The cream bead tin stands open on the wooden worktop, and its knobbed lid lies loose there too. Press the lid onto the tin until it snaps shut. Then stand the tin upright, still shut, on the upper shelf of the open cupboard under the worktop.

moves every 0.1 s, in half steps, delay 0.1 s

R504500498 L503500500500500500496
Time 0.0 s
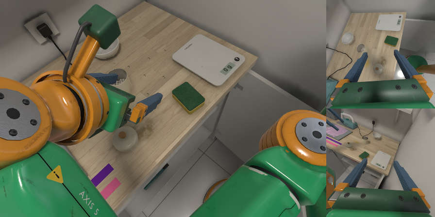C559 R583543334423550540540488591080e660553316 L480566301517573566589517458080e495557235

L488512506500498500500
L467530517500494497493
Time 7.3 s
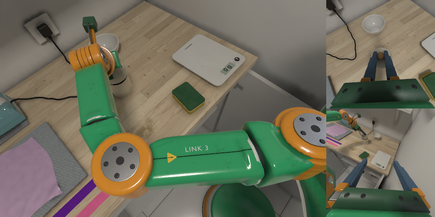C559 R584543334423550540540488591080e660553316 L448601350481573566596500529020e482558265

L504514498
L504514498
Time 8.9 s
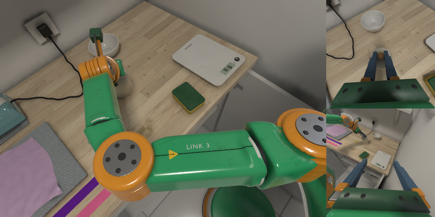C559 R583543334423551540539488591080e660553316 L448608350480573566596500529028e482559265

hold
hold
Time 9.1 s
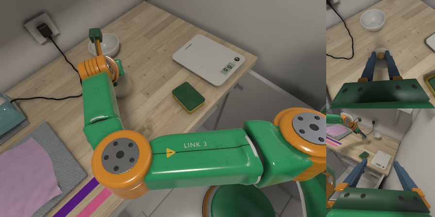C559 R583543335423551540539488591080e660553316 L448608350481573565596500529028e482559265

L505488494
L505482486502502501515
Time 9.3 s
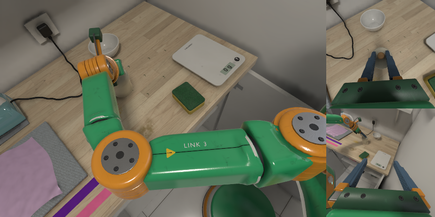C559 R584543334423550540540488591080e660553316 L448607349481573566596500529028e482559265

L507486468503504502500e505504464
L511496448508508503540
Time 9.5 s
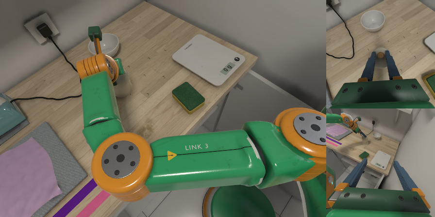C559 R584543334423551540539488591080e660553316 L449605347481572566596500528043e483559261

L513518447512514501537
L511540456514516501500
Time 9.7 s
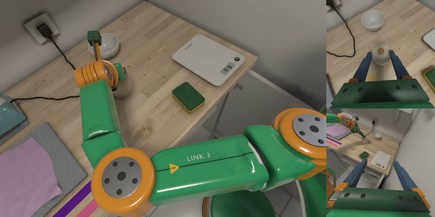C559 R584543334423551540539488591080e660553316 L450606341483569570597500523080e484559255

L505550476512514501500
L501548496506510502500
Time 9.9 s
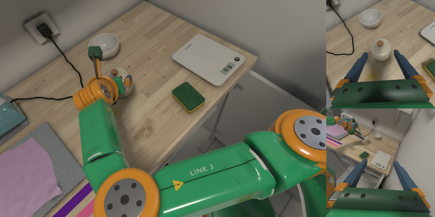C559 R584543334423550540539488591080e660553316 L450610338485566574598500519080e485562252

L499530502
L500510500
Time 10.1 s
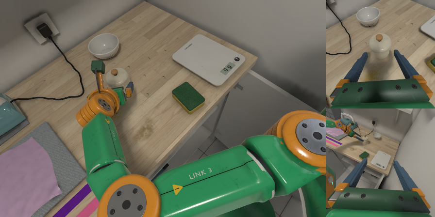C559 R583543334423551540539488591080e660553316 L450616339487564576599500516080e485563253

L502498497500500500500
hold
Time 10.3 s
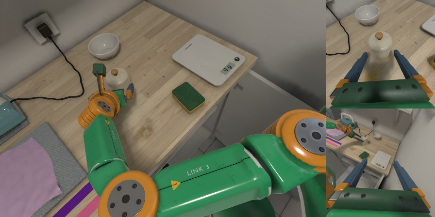C559 R583543334423551540539488591080e660553316 L450616339487564575599500516080e485563253

hold
hold
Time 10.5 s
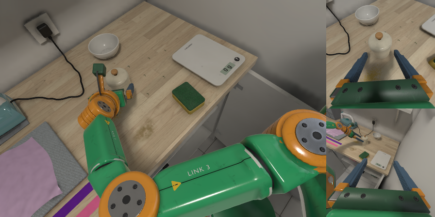C559 R584543334423550540540488591080e660553316 L450615338488564576599500516080e485563253

hold
L504500498
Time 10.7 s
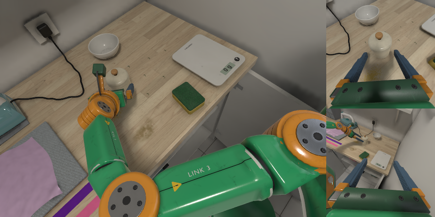C559 R583543334423550540540488591080e660553316 L450616338488564576599500516080e485563253

hold
hold
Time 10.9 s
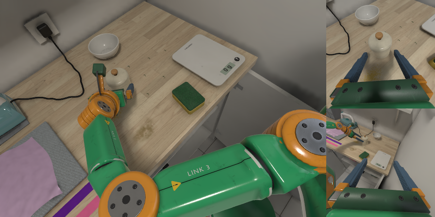C559 R583543334423551540539488591080e660553316 L450616338487564575599500516080e485563253

hold
hold
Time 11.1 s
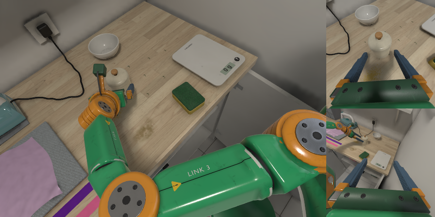C559 R584543334423550540539488591080e660553316 L450616338487564575599500516080e485563253

hold
hold
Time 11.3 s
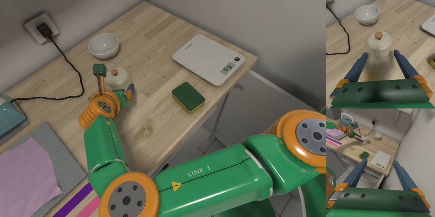C559 R583543334423550540540488591080e660553316 L450616338487564575599500516080e485563253

hold
hold
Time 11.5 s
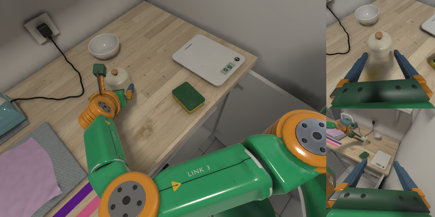C559 R583543334423550540539488591080e660553316 L450616338487564575599500516080e485563253

hold
L498516519
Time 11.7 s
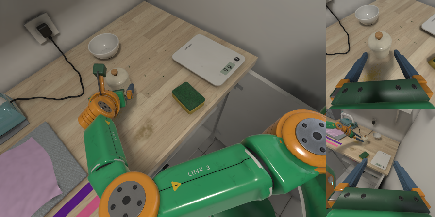C559 R583543334423550540539488591080e660553316 L450616338488564575599500516080e485563253

L494534541
L494540548
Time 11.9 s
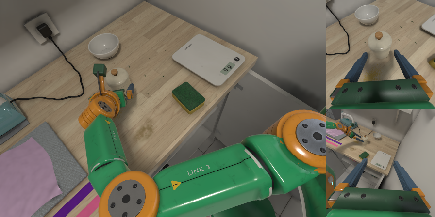C559 R584543334423550540540488591080e660553316 L450618341488564576599500516080e484564258

L495536544
L493526532
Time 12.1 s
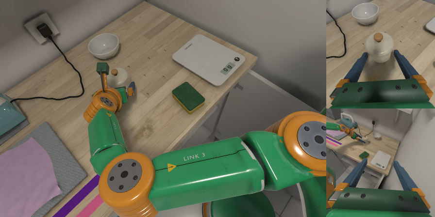C559 R583543335423551540540488591080e660553316 L449624348488564576599500516080e483565264

L494518521
L498510509
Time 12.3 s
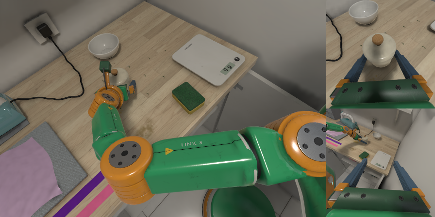C559 R583543335423551540540488591080e660553316 L448626350488564576599500516080e482565268

hold
L501498498
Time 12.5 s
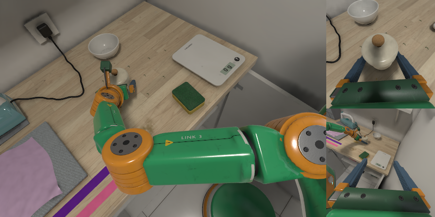C559 R584543334423550540540488591080e660553316 L448627351488564576599500516080e482565269

L501498498500500500497
hold
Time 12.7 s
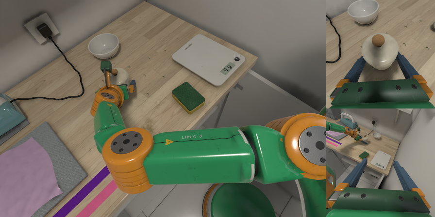C559 R584543334423550540540488591080e660553316 L448627351488564576599500516079e482565269

L502498497500500500497
L502498497500500500497
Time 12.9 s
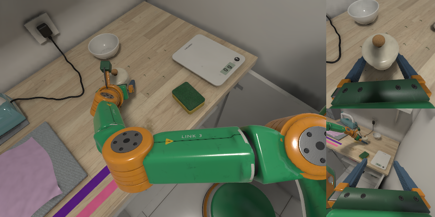C559 R583543334423551540540488591080e660553316 L448627351488564576599500516076e482565269

L504498498500500500497
L504496498500500500497
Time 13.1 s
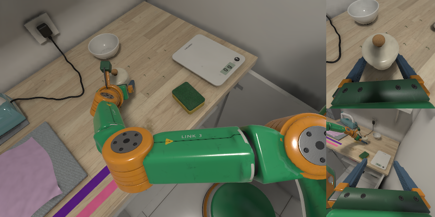C559 R583543334423550540539488591080e660553316 L448627351488564576599499516073e482565269

L502498497500500500497
L501498498502500501497
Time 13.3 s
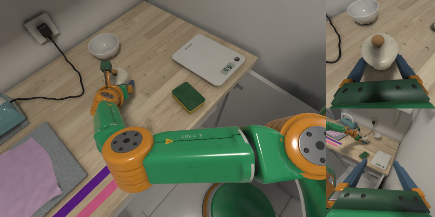C559 R584543334423550540539488591080e660553316 L448627351488565575599499516070e482565269

L501498498502500501497
hold
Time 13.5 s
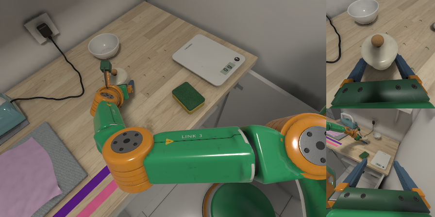C559 R583543334423550540539488591080e660553316 L448627351488564576599500516069e482565269

L502498497499500502497
hold
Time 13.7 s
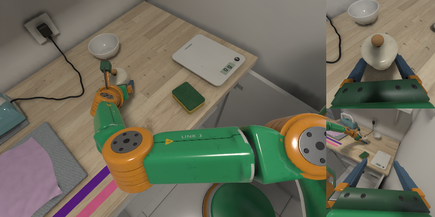C559 R583543334423551540539488591080e660553316 L448627351488564576599500516069e482565269

hold
hold
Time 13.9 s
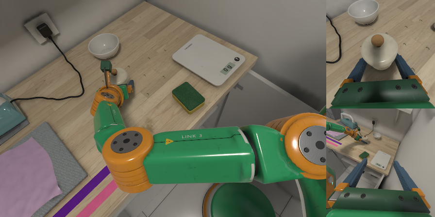C559 R584543334423550540539488591080e660553316 L448627351488564576599500516069e482565269

hold
hold
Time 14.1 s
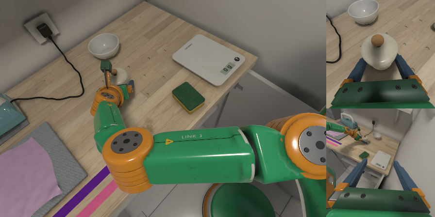C559 R584543334423550540540488591080e660553316 L448627351488564576599500516069e482565269

hold
L502496497
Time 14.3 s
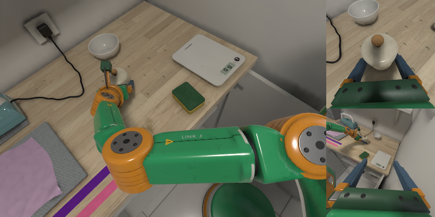C559 R583543334423550540539488591080e660553316 L448627351488564576599500516069e482565269

hold
hold
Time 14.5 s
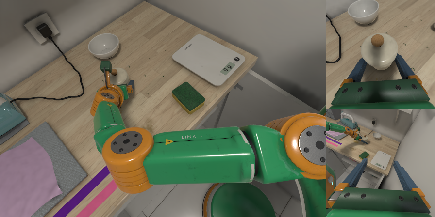C559 R583543334423551540539488591080e660553316 L448627351488564576599500516069e482565269

hold
hold
